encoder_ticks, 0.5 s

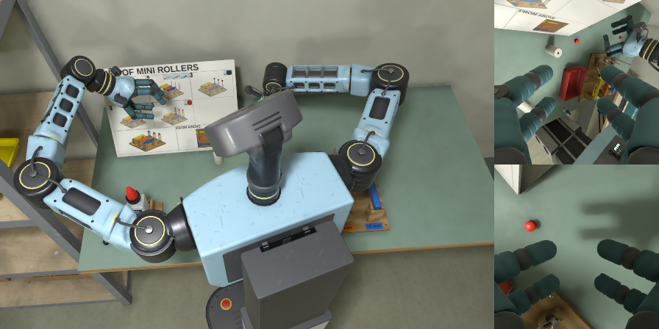R joints 91 53 -99 111 -97 76 -69, 466 -183 932, 11 5 -99, 63 -78 3, 31, tips 19 -23 109, 19 24 110, -19 24 110, -19 -24 110. L joints 100 51 -93 80 139 -81 115, 512 147 1111, -14 -70 -70, -1 -70 71, 44, tips 19 30 131, 19 -30 131, -19 -30 131, -19 30 131. Torso joints 713. Base. Camera -315 158 1992, 51 -17 -84, -35 -93 -2
3079,2646,917,3316,940,2910,1262,31,19,-23,109,19,24,110,-19,24,110,-19,-24,110,3182,2623,995,2964,3626,1131,3356,44,19,30,131,19,-30,131,-19,-30,131,-19,30,131,713,0,0,2048

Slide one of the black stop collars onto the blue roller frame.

3009,2417,901,2852,1020,2899,786,28,19,-22,109,19,22,110,-19,22,109,-19,-21,108,3180,2625,994,2966,3625,1132,3354,44,19,30,132,19,-30,131,-19,-30,131,-19,30,131,714,0,0,2048
